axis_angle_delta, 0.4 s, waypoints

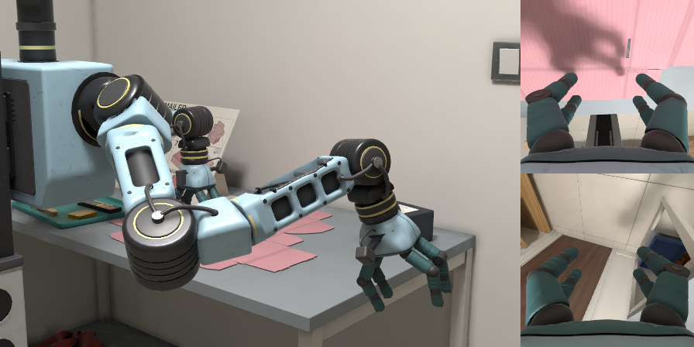R 293 -607 96, 30 -25 -92, -14 94 -30, 78, tips 19 -46 130, 19 48 131, -19 48 131, -19 -48 131. L 406 -9 69, 0 -4 -100, 0 -100 4, 78, tips 19 46 131, 19 -48 131, -19 -48 131, -19 48 131. Base. Camera -595 -1122 485, 72 67 -20, 68 -73 0

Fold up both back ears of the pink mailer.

right position: 9.4 9.3 3.2; rotation: -0.52 -0.71 0.47 33.7; gripper: 3.7; thumb: 0.0 2.0 -2.0; index: 0.0 -2.1 -2.0; middle: 0.0 -2.1 -2.0; ring: 0.0 2.1 -2.0
left position: -0.5 4.5 0.0; rotation: -1.00 0.06 0.00 3.3; gripper: 3.8; thumb: 0.0 -2.0 -2.0; index: 0.0 2.1 -2.0; middle: 0.0 2.1 -2.0; ring: 0.0 -2.1 -2.0
base: 0.0 0.0 0.0
